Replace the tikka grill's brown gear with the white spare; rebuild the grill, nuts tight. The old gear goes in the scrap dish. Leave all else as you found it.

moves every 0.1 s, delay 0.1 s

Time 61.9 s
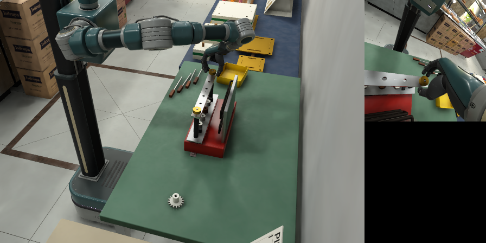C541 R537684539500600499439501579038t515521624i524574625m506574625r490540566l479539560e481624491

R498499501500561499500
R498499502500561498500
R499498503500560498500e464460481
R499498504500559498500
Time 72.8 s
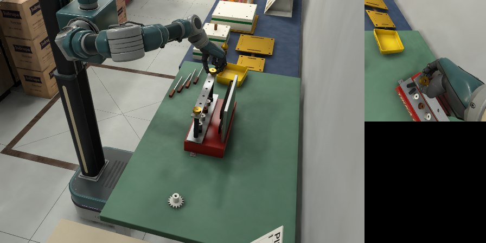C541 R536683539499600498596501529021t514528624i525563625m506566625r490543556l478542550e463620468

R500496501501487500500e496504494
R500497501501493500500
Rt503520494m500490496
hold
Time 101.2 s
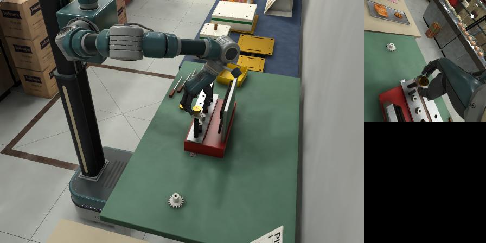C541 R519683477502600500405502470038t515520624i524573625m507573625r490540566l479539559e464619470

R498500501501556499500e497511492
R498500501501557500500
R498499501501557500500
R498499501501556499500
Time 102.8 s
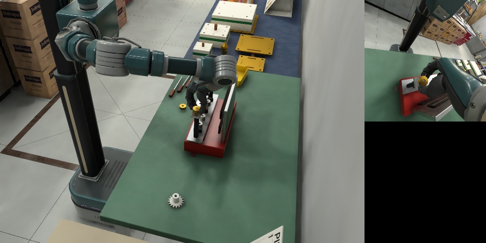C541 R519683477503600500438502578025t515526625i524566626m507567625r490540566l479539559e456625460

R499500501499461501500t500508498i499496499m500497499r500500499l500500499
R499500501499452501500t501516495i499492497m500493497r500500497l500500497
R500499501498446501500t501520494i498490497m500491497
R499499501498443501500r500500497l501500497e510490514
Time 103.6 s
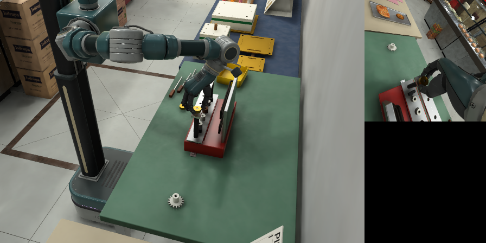C541 R519684477502600499420501440022t516528624i523564625m505566625r490540560l479540554e463618468

R499499502499442501500m501491497r500501497l500500498
R499499501499442501500
R499499501499442501500e468494479
R499499501499442501500r499501498l500501499
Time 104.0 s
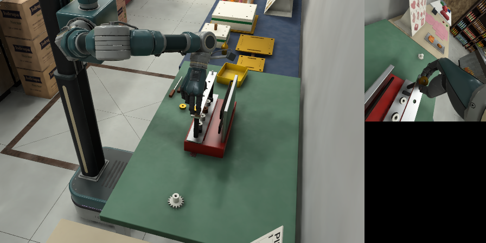C541 R519683477501600499481499402022t515528624i524564625m507566625r491541558l479540552e456615464

R499499501499443501500
R499499501500443501500e454511472
R499499501500442500500r500502499l500501499e449522470
R499499501500443500500
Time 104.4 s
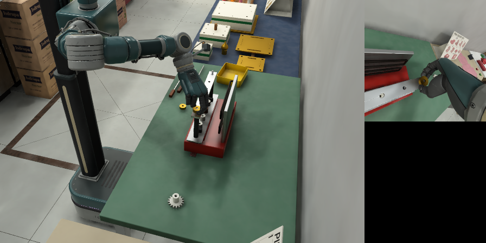C541 R519683478500600498560498420022t515528624i524564625m507566625r490542556l478541552e439616453

R499499500500446500500
R500498500500456500500
R501496500500468500500
R501496500500478500500
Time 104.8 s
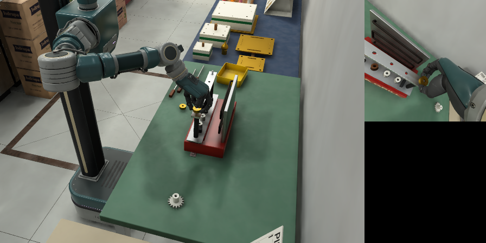C541 R519683478501600497598498483022t515528624i524564625m507566625r490543556l478542551e421627444

R500496500501484500500
R500497500501491499500
hold
hold
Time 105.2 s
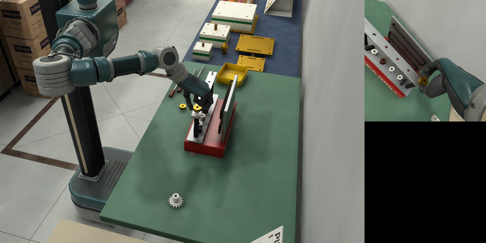C541 R519682477502600497600498498022t515528624i524564625m507566625r490543556l478542551e419629443

R501489500500500500500
R500480501
R496473505499502500500
R488478511500506500500
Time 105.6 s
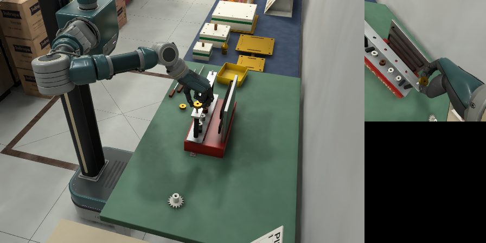C541 R518676478502600497600498498022t514528624i524564625m507566625r490543556l478542551e418627444

R477502521500511500500
R468531528500516500500
R465548532500518500500t503520494m499490496
R468552532500519500500e516506501
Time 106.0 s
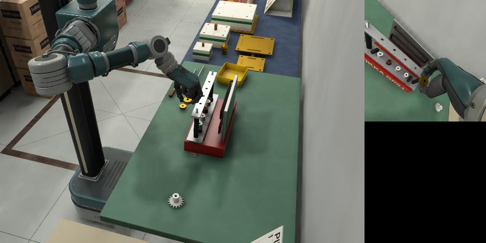C541 R509682486502600496598497481022t514528624i524564625m507566625r490543556l478542551e416628443

R474554532500519500500e532503505
R481557532501519500500e547506509
R488559531501519500500e560514515
R493558528501518500500e563522520
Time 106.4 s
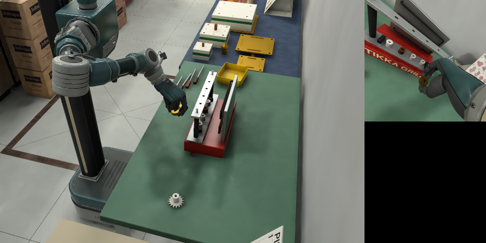C541 R499705499501600497590498456022t515528624i524564625m506566625r490543556l478542551e429630445

R497551521500513500500
R498541512500508500500
R498528506500504500500
R499519502
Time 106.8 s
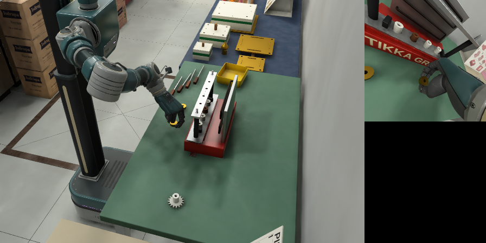C541 R498726506500600497581498441022t515528624i524564625m506566625r490543556l478542551e450640453

R500509501
R500503501
hold
R499500501
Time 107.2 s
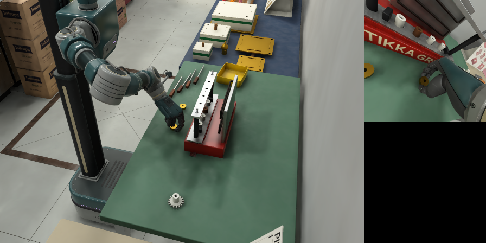C541 R498729506500600497581498441022t515528624i524564625m506566625r490543556l478542551e453643454

Rt502515496i499493499m500493498
Rt500505499i500498499m500497499
R499500501500501500500t500499500i500501500m500501500
Rt500499500
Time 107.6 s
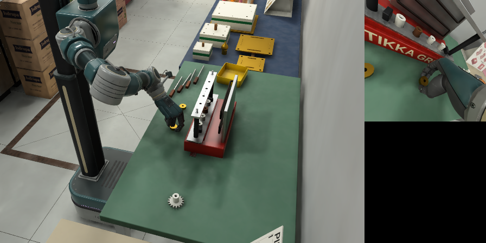C541 R498729506500600497581498441023t515527624i524565625m506566625r490543556l478542551e452643454

R500500501500500500500t500498500i500502500m500502500
Rt500498500i500502500m500502500
R499497501t500494500i500506500m500506500r500499501l500499501
R499486501t500492500i500508500m500507500r500499502
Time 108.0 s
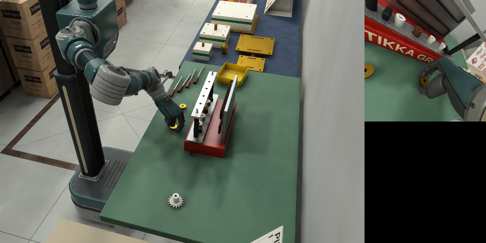C541 R498729506500600497580498441028t515525624i524567625m506569625r490543556l478542551e452643454

R500472502500499499500i500507500r500498506l501498505
R505456502500496499500t500497500r500499504l501499504
R509445502500492500500r500497504e478465493
R513439502500490500500r500499505l501499503e476463495
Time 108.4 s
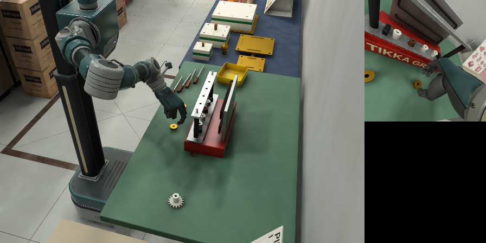C541 R499716506501600497583497444042t515518624i524575625m506575625r490541561l479540555e449638452

R516438503500489501500
R524440503500489501500r500501503l500499502
R532445503501488500500l500500502
R543457504501488500500r500500501
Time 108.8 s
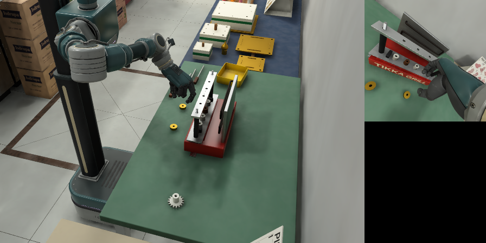C541 R509688507501600498591498460043t515518624i524575625m506575625r490540565l479539558e440622451

R550471504501489500500e514489511
R543493504500491500500e518497510
R528512502500494499500e515506506
R512521501
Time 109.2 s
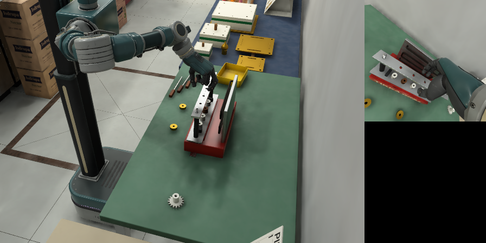C541 R526682508500600499596499471043t515518624i524575625m506576625r490540566l479539559e445619455

R503519500
R499512501
hold
hold
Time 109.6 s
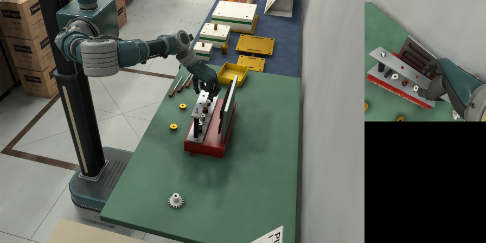C541 R528688508501600499596499472043t515518624i524575625m506576625r490540566l479539559e448622455

hold
R499500502500501500500t500505500i500495500m500495500
R499500503500502501500
Rt500505500i500495500m500495500
R499499502499500500500t500504500i500495500m500495500
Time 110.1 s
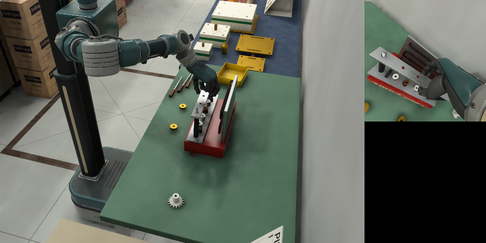C541 R528688509500600499596499471034t515522624i524571625m506571625r490540566l479539559e448622456

Rt500504500i500495500m500495500
R499499501500499500500t500504500i500495500m500498500
Rt500506499i499496499m500497499
Rt502519494i498491497m500491496r500500497l500501498
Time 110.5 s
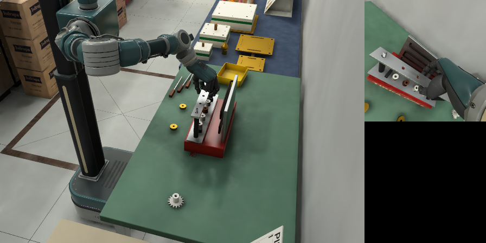C541 R528688509501600499596499472029t515524625i524568626m506569626r490540566l479539559e448622456

Rt503530489i498485495m500485494l501500497
Rt503532487i498483494m499484493r500500497l501500497
R499494501t503532487i498482494m499483493r500500497l501501498
R499489501t503532488r500500497l500500498
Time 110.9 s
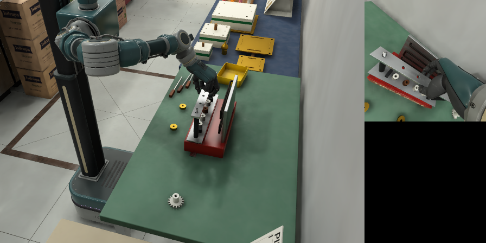C541 R527688509500600499596499472026t515527624i524568625m506568625r490540562l479539556e448622456

R499482501r500500497l500500498
R499479502r500500497l500500498
R499479502
R499482502r500501497l500501498
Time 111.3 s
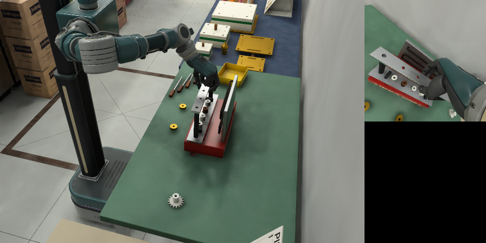C541 R527682509501600499596499472026t515526624i524567625m506568625r491540559l479540554e447620456

R499489501
R500495501
Rr499501499l500501499
hold
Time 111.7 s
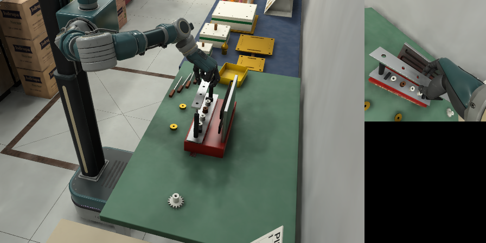C541 R527678508500600499596499472026t515526624i524567625m506568625r491541557l479540552e446618456

R497499503
R488502508r500502499l500501499
R477508514
R469525519e500504498
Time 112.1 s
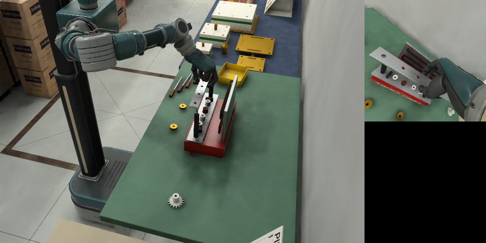C541 R523680511501600499596499472026t515526624i524567625m506568625r490543556l478542551e445618456

R466542521
R468554520
R471558518
R474560516499500500500
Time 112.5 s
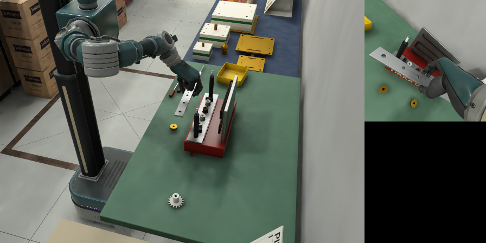C541 R511697518501600499596499472026t515526624i524567625m506568625r490543556l478542551e448623455

R477559514e523534507
R483551510e518530506
R490539506e512524504
R496527503
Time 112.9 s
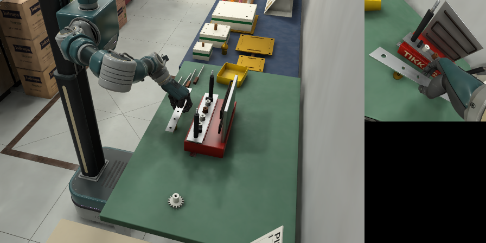C541 R503722523501600498596499472026t515526624i524567625m506568625r490543556l478542551e459638458

R499519501
R499510501
hold
hold
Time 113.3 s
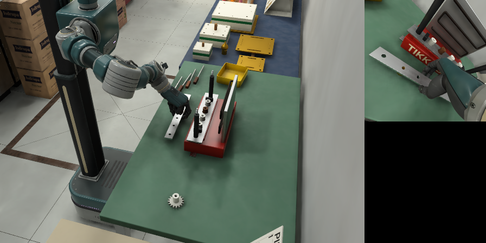C541 R503727523501600498596499471026t515526624i524567625m506568625r490543556l478542551e460642459

hold
R500500501t503525491i498487496m499487495
R500500501500501500500t501509498i499495499m500496499
R500500501500500500500t500499500i500501500m500501500
Rt500499500
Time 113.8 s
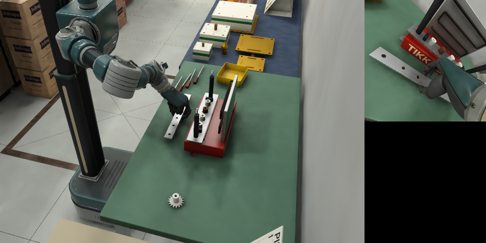C541 R503727523501600498596499471027t515525624i524567625m506568625r490543556l478542551e460642459

Rt500499500i500502500m500502500
R499498501t500499500i500502500m500502500
R499487501t500494500i500506500m500506500r500499501l500499501
R501473502t500493500i500507500m500507500r500499502l501497503
R509458506500502500500t500495500i500504500m500504500r500498506l500499504
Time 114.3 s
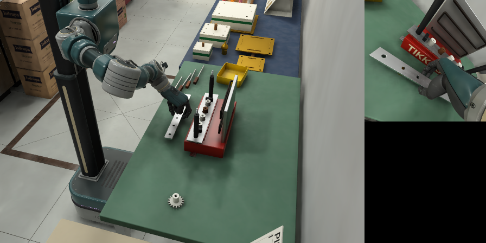C541 R503724523501600498596499472037t515521624i524573625m506573625r490542556l478541551e459639458

R517448510500503500500r500499504l501498504
R523443513500505500500r500499507l501499505e503463512
R525443514500505500500e504464515
R529444515500505500500i499500500r500499503l500500503e506468518
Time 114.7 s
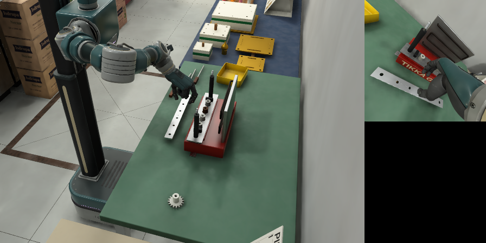C541 R509706526501600498595499467043t515517624i524576625m506576625r490541562l479539556e459628461

R532448517500506500500r500500502e510473521
R539456521500506500500l500500501e517479527
R544468523500505499500e522487531
R541490521500504499500
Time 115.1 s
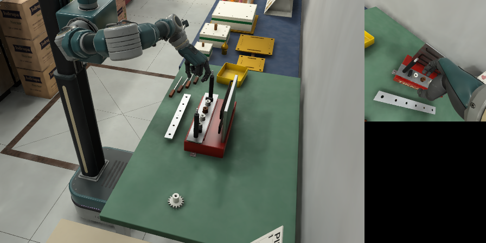C541 R523684533500600499592499460044t515517624i523576625m506576625r490540566l478539559e464616471

R531510516500503499500
R517524509500502500500
R505530503
R499529500
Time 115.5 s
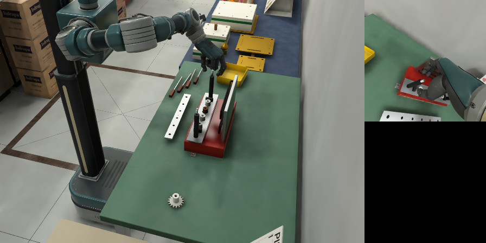C541 R537687539500600499590499456044t515517624i523576625m506576625r490540566l479539559e474620481

R498524501
R499514501
hold
R500500501
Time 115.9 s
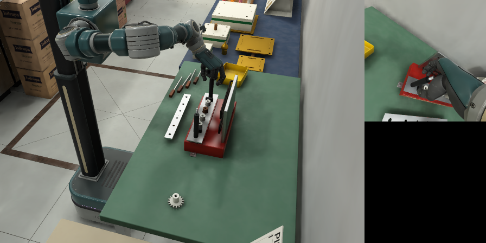C541 R536695539500600499590499455044t515517624i523576625m506576625r490540566l479539559e475623481

hold
Rt500503500i500497500m500497500
R499499501500501500500t500505500i500495500m500495500
Rm500495500
Rt500504500i500495500m500495500
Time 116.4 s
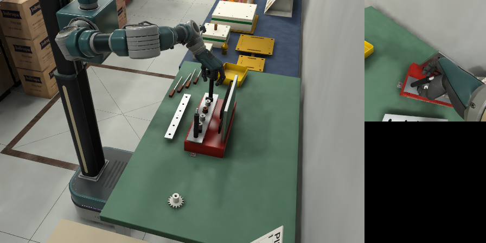C541 R537695539500600499589499455037t515520624i523572625m506572625r490540566l479539559e475623481

R499500501500499500500t500504500i500495500m500495500
Rt500504500i500495500m500495500
Rt500504500i500495500m500495500
Rt500504500i500495500m500495500
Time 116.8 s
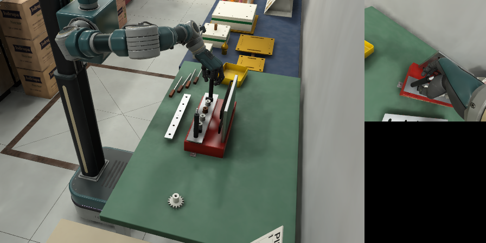C541 R537696539500600499590499456026t515525624i523566625m506566625r490540566l479539559e475623480

Rt500504500i500495500m500495500
Rt500505500i500495500m500495500
Rt500505500i500495500m500495500
Rt500505500i500495500m500495500
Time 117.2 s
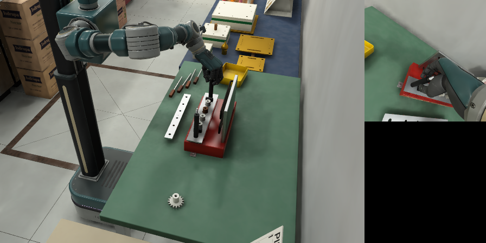C541 R537696539500600499590499456014t515531624i523559626m506559626r490540566l479539559e475623480

Rt500502500i500494500m500499500
Rt500504499i500498499m500498499
R499498502t501509497i499497498m500495497r500500498l500501499
R499490502t502513496i499496498m499493497r500500497l501500497
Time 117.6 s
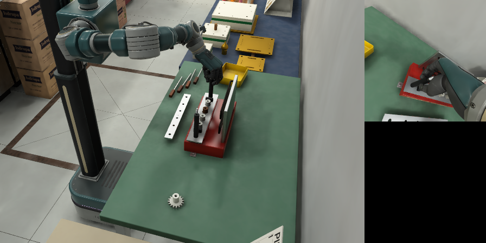C541 R537695539500600499590499455011t515532625i524557626m506559626r490540566l479539559e475623480

R499478502t501510497m499495497l501501497
R499464501i499495498r500500497
R499454501m500495498r500500497l501500498
R500448502l500500498
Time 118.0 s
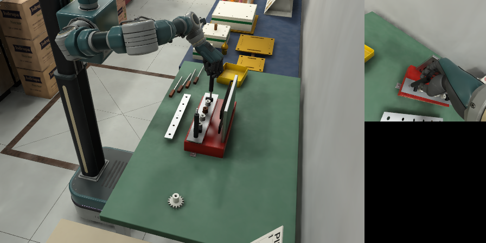C541 R536685539500600499590499456009t515533624i524557625m506557625r490541562l479540556e473619480

R500448502t502510497r500500497l500500498
R499448502l500500498e488476503
R499453504i499494498r500500497l500501498
R503475515l500501498
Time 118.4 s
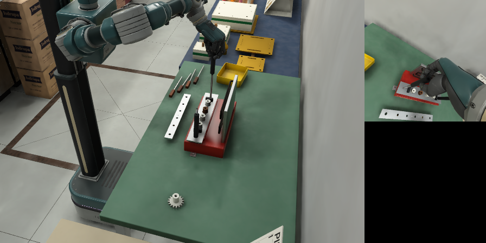C541 R536663539501600499590499455009t515533624i524558625m506557625r490540559l479540553e468610481

R508504527t501510497r500501498
R510533533t501511497i498493498m500494498l500501499
R509552532r499501499l500501499
R507561528t502512496m500494497r499501499
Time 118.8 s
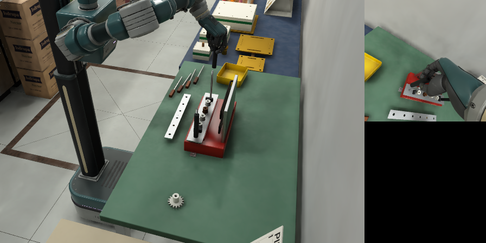C541 R540668550500600499590500456009t515533624i524557625m506557625r491541557l478541552e473609489

R506563525t502513496
R505562522r500502499
R504558520
R503546514
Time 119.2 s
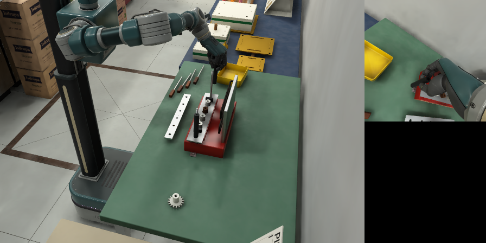C541 R543694559500600499590500456009t515533624i524557625m506557625r490543556l478542551e483621498

R501532508
R500516503
hold
hold
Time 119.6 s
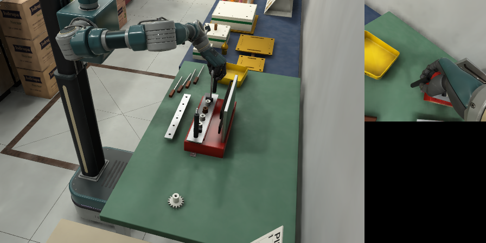C541 R544706562500600499590499455009t515533624i524557625m506557625r490543556l478542551e487629503

hold
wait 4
R499507500500500498500
R498514500500500497500
R498516500
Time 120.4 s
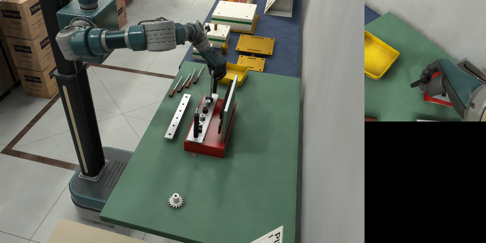C541 R544706562501600499590498455009t515533624i524557625m506557625r490543556l478542551e487630503

R499511501500500499500
R499506501
hold
hold
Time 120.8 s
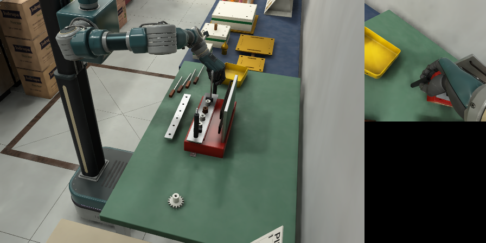C541 R543712562503600499589497455009t515533624i524557625m506557625r490543556l478542551e488633503

Rt501509497i499494498m500496498
R500500501500501500500t500503499i500498499m500499499
Rt500499500i500501500m500501500
R499500501500500500500t500499500i500502500m500501500
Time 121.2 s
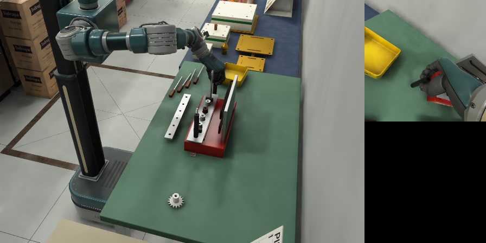C541 R543712562503600499589497455010t515532624i524558625m506558625r490543556l478542551e488633503

Rt500498500i499502500m500502500
R499499500t500498500i500502500m500502500
Rt500495500i500507500m500507500r500499501l500499501
R499497501t500493500i500510500m500509500r500500503
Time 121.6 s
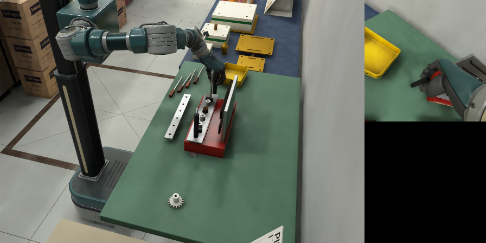C541 R543712562503600499589497455015t514530624i524560625m506560625r490543556l478542551e488633503

R499486501t501495500i500508500r500498506l501498505
R499473499m500504500r500499503l500499504
R496459490500502500500r500497504
R492451479500504500500r500498504l501499503
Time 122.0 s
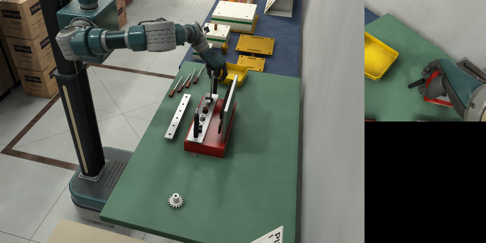C541 R543704561503600499589497455030t515525624i524569626m506569625r490541561l478540555e487629502

R490449467500506500500l501499503e480468475
R488453460500508501500
R486459454500508501500r500501501l500500502
R484468449500509501500r500501501
